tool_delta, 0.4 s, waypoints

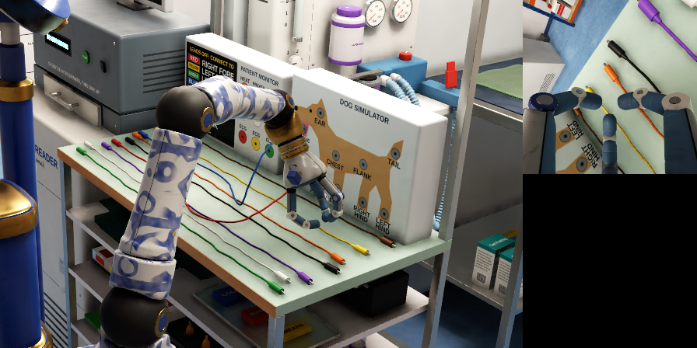R 168 778 1542, 44 83 -33, -62 55 56, 22, tips 0 -19 132, 16 10 133, -17 9 132. Base. Camera 842, 2 40 92, 100 -5 0

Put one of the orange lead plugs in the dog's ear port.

R511496546494518519501t500500500i500500500m500500500
